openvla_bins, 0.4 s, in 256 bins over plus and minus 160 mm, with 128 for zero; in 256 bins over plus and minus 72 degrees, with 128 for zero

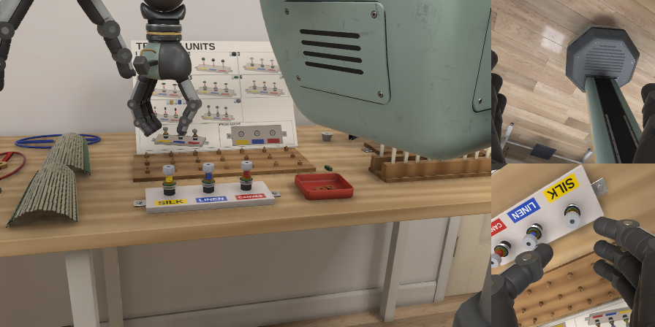R -142 -70 796, -3 94 34, -98 -9 17, 38, tips 0 -28 145, 23 27 146, 0 27 147, -23 27 146. L -210 -109 507, -2 94 34, 81 -18 56, 126, tips 0 76 145, 23 -74 147, 0 -74 147, -23 -74 147. Base. Camera 356, 2 -94 -34

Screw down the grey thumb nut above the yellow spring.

129 99 118 130 73 109 145 128 117 128 128 139 128 128 139 128 128 139 128 128 128 128 128 128 128 255 128 128 128 128 128 128 128 128 128 128 128 128 128 128 128
